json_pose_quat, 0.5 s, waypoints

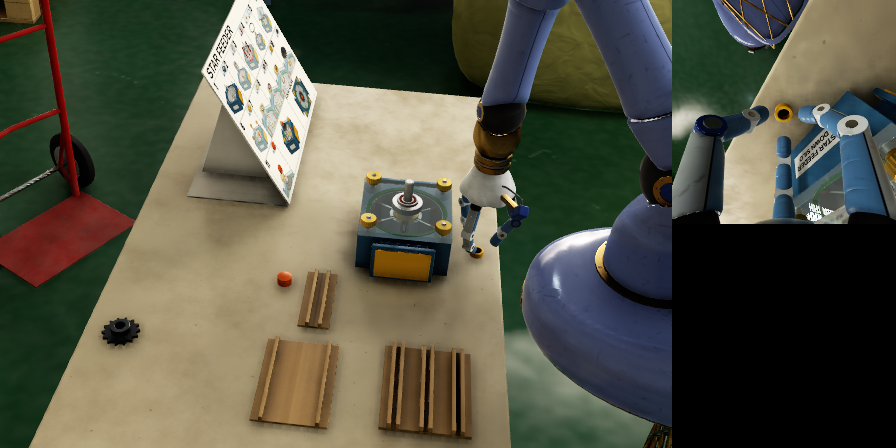R 322 -148 38, 0 1 -100, 97 24 0, 37, tips 0 -27 147, 23 13 146, -23 13 146. Base. Camera 227 1072 980, 22 -76 -61, -95 -31 4
{"arm": {"position": [0.322, -0.148, 0.038], "rotation": [0.003, -0.616, -0.788, -0.001], "gripper": 0.037, "thumb": [0.000, -0.027, 0.147], "index": [0.023, 0.013, 0.146], "middle": [-0.023, 0.013, 0.146]}, "base": [0.000, 0.000, 0.000]}

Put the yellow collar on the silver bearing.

{"arm": {"position": [0.322, -0.147, 0.011], "rotation": [0.001, -0.615, -0.788, -0.002], "gripper": 0.038, "index": [0.024, 0.014, 0.146], "middle": [-0.023, 0.013, 0.147]}}
